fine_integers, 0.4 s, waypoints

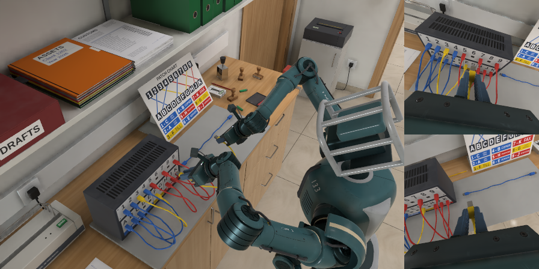R 495 -128 246, 64 -18 -75, -26 -96 1, 14. L 544 95 244, 76 -7 -64, -9 -100 0, 14. Base. Camera 164 817 1150, 30 -69 -66, -92 -40 0
49517,-12769,24581,28159,-3735,10728,1373,54400,9460,24447,28129,-1221,13109,1371,0,0,0

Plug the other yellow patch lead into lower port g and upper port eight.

50106,-11774,21861,28582,-2671,10858,47,60488,7986,10110,28883,-2497,10609,0,-1,1,0
